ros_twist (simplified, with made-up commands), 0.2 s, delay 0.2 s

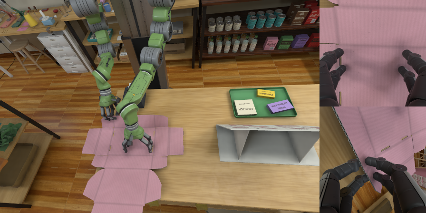R 515 -122 46, 52 0 -85, 81 -32 49, 0, tips 18 -20 146, 18 -6 141, -18 7 146, -18 -8 146. L 677 49 24, 35 0 -94, 0 -100 0, 110, tips 19 63 147, 18 -63 147, -18 -63 146, -18 62 147. Base. Camera 956 289 829, -54 -15 -83, -5 99 -14

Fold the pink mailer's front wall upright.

right_twist: {linear: {x: 0.000, y: 0.000, z: 0.000}, angular: {x: 0.00, y: 0.00, z: 0.00}}
right_gripper: {position: 0.000}
right_thumb: {thumb_x: -0.002, thumb_y: -0.008, thumb_z: 0.003}
right_index: {index_x: 0.000, index_y: 0.000, index_z: 0.000}
right_middle: {middle_x: 0.000, middle_y: 0.009, middle_z: 0.009}
right_ring: {ring_x: 0.000, ring_y: -0.013, ring_z: 0.011}
left_twist: {linear: {x: 0.000, y: 0.000, z: 0.000}, angular: {x: 0.00, y: 0.00, z: 0.00}}
left_gripper: {position: 0.110}
left_thumb: {thumb_x: 0.000, thumb_y: 0.000, thumb_z: 0.000}
left_index: {index_x: 0.000, index_y: 0.000, index_z: 0.000}
left_middle: {middle_x: 0.000, middle_y: 0.000, middle_z: 0.000}
left_ring: {ring_x: 0.000, ring_y: 0.000, ring_z: 0.000}
cmd_vel: {linear: {x: 0.000, y: 0.000}, angular: {z: 0.00}}
